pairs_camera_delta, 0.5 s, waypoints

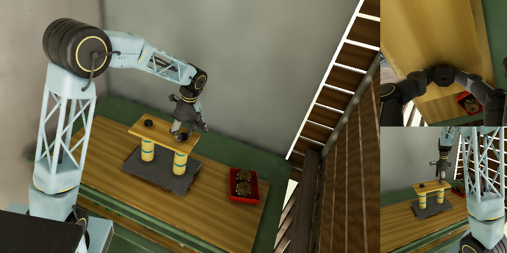R -26 34 1215, -12 76 64, 72 -38 59, 28, tips 0 -27 175, 30 100 175, 0 25 177, -30 102 174. Camera 1062, 12 -76 -64

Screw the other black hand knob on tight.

position x=+0 y=-1 z=-1 rotation rx=-6.6 ry=+38.9 rz=+32.9 grip=-14 thumb thumb_x=+0 thumb_y=+25 thumb_z=-10 index index_x=+0 index_y=+0 index_z=+0 middle middle_x=+0 middle_y=-38 middle_z=-18 ring ring_x=+0 ring_y=+6 ring_z=-4
